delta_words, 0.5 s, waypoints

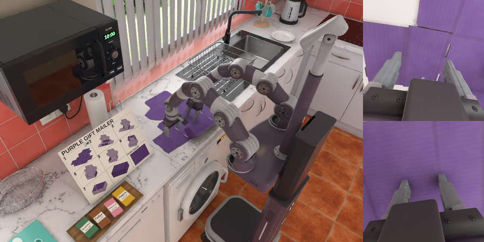R 86 1209 1311, -22 95 -22, -71 0 70, 55. L -24 1186 1170, 3 99 10, 71 -9 70, 80. Base. Camera 2137, 2 69 73, 100 -2 0

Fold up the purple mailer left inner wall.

R right 1 down 10 near 2 tipaway 0 open 1 L left 53 down 18 near 70 tipnear 3 tipright 1 B500500500
